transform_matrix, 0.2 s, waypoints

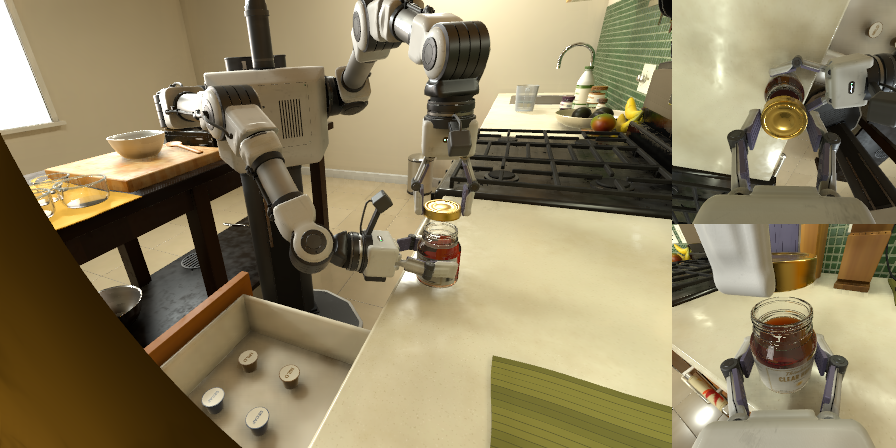R 721 156 204, 24 96 -17, 97 -24 0, 68. L 716 154 295, 0 0 -100, -50 -86 0, 58. Camera 1143 -160 514, -86 27 -43, 33 94 -6
right matrix: 0.042 0.970 0.238 0.721 0.170 -0.242 0.955 0.156 0.985 0.001 -0.175 0.204; gripper: 0.068
left matrix: 0.865 -0.502 -0.003 0.716 -0.502 -0.865 0.002 0.154 -0.004 0.000 -1.000 0.295; gripper: 0.058

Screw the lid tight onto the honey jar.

right matrix: 0.043 0.970 0.238 0.721 0.165 -0.242 0.956 0.156 0.985 -0.002 -0.171 0.204; gripper: 0.050
left matrix: 0.865 -0.502 0.001 0.720 -0.502 -0.865 0.001 0.152 0.001 -0.001 -1.000 0.283; gripper: 0.040
